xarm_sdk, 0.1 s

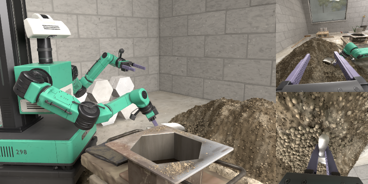R 576 94 178, 42 25 -87, -27 95 14, 17. L 454 340 473, 77 -61 -17, -62 -79 0, 80. Camera 580 -1072 633, -9 97 -21, 100 9 -3
right.set_servo_cartesian([576.4, 94.4, 178.1, 170.9, 28.1, -168.2])
right.set_gripper_position(180)
left.set_servo_cartesian([453.8, 339.8, 473.0, 179.3, -80.1, -37.5])
left.set_gripper_position(850)

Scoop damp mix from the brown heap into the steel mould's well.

right.set_servo_cartesian([576.8, 94.2, 176.2, 170.9, 28.6, -168.3])
right.set_gripper_position(0)
left.set_servo_cartesian([453.8, 339.8, 472.9, 179.7, -80.0, -37.8])
